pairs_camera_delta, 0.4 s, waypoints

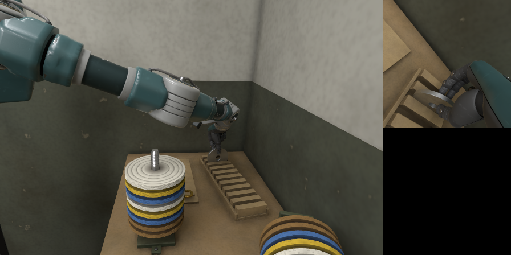R 103 88 995, 15 90 41, -27 -36 89, 15, tips 15 32 124, 24 62 125, 6 62 126, -10 40 66, -22 39 60. Base. Camera 527, 4 -93 -36

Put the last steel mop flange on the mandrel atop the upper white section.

position x=+1 y=+4 z=+2 rotation rx=-0.5 ry=+0.6 rz=+0.3 grip=+1 thumb thumb_x=+0 thumb_y=+0 thumb_z=+0 index index_x=+0 index_y=+0 index_z=+0 middle middle_x=+0 middle_y=+0 middle_z=+0 ring ring_x=+0 ring_y=+0 ring_z=+0 little little_x=+0 little_y=+0 little_z=-1 | base forward=+0 left=+0 turn_left=+0.0
